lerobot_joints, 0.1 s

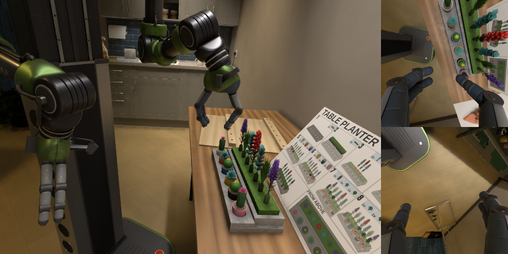R joints -2 -41 117 1 -107 34, 137 -267 119, 7 -35 -93, 89 -40 22, 126, tips 0 -75 146, 12 74 147, -12 74 147. L joints -36 -13 121 -26 -77 -140, 383 60 243, 0 0 -100, 99 10 0, 43, tips 0 30 145, 12 -29 147, -12 -30 146. Torso joints 828. Base. Camera 542 -451 453, -38 83 -40, 89 44 6
{"right_j1.pos": -2.2, "right_j2.pos": -41.2, "right_j3.pos": 117.0, "right_j4.pos": 0.6, "right_j5.pos": -107.0, "right_j6.pos": 34.4, "right_grip.pos": 100, "right_thumb_x.pos": 0.0, "right_thumb_y.pos": -74.9, "right_thumb_z.pos": 145.6, "right_index_x.pos": 11.5, "right_index_y.pos": 73.7, "right_index_z.pos": 146.7, "right_middle_x.pos": -11.5, "right_middle_y.pos": 73.7, "right_middle_z.pos": 146.7, "left_j1.pos": -35.8, "left_j2.pos": -13.4, "left_j3.pos": 121.3, "left_j4.pos": -25.8, "left_j5.pos": -77.3, "left_j6.pos": -139.7, "left_grip.pos": 34, "left_thumb_x.pos": 0.0, "left_thumb_y.pos": 30.4, "left_thumb_z.pos": 145.3, "left_index_x.pos": 11.5, "left_index_y.pos": -29.5, "left_index_z.pos": 146.5, "left_middle_x.pos": -11.5, "left_middle_y.pos": -29.6, "left_middle_z.pos": 146.3, "t1.pos": 828.3, "forward.pos": 0.0, "left.pos": 0.0, "turn_left.pos": 0.0}

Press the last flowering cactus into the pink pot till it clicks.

{"done": true}
